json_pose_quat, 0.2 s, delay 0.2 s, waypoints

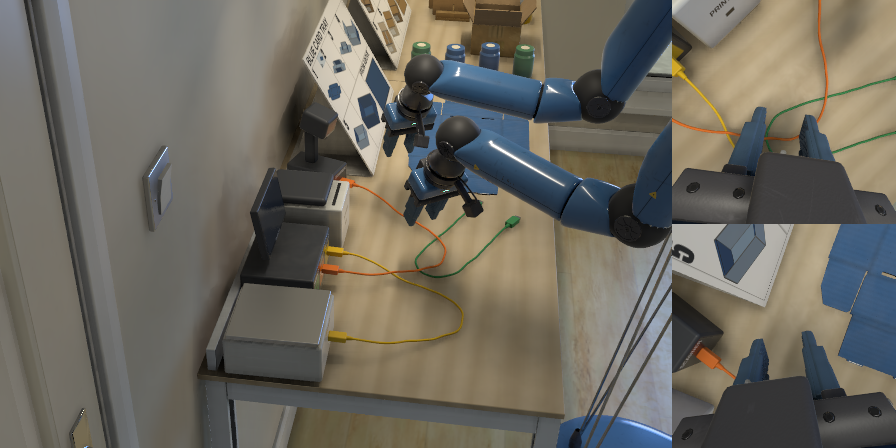R 584 -329 102, 22 -36 -91, -87 -50 -1, 37. L 518 -75 107, 26 -34 -90, -81 -59 -1, 37. Base. Camera 451 1416 1069, 12 -82 -55, -99 -15 0
{"right": {"position": [0.584, -0.329, 0.102], "rotation": [0.105, 0.844, -0.490, 0.191], "gripper": 0.037}, "left": {"position": [0.518, -0.075, 0.107], "rotation": [0.098, 0.869, -0.443, 0.197], "gripper": 0.037}, "base": [0.000, 0.000, 0.000]}

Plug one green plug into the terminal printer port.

{"right": {"position": [0.558, -0.348, 0.102], "rotation": [0.132, 0.777, -0.590, 0.175]}, "left": {"position": [0.476, -0.108, 0.108], "rotation": [0.126, 0.792, -0.571, 0.178]}}
